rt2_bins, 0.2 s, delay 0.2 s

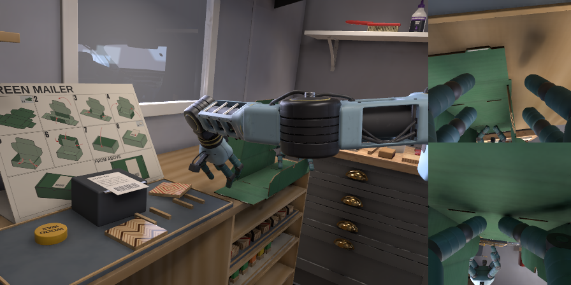R 509 -108 915, 6 81 -59, -99 -2 -14, 10, tips 19 -19 131, 19 7 130, -19 89 117, -19 -90 116. L 555 209 935, 5 -58 -81, 99 -5 10, 45, tips 18 31 131, 19 -31 131, -19 -31 131, -19 31 131. Base. Camera 74 956 1226, 56 -80 -22, -81 -59 8

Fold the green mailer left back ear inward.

0 129 128 128 128 128 128 213 128 128 128 128 128 128 128 128 128 128 128 128 128 128 128 128 128 128 153 128 128 128 128 128 128 128 128 128 128 128 128 128 128 128
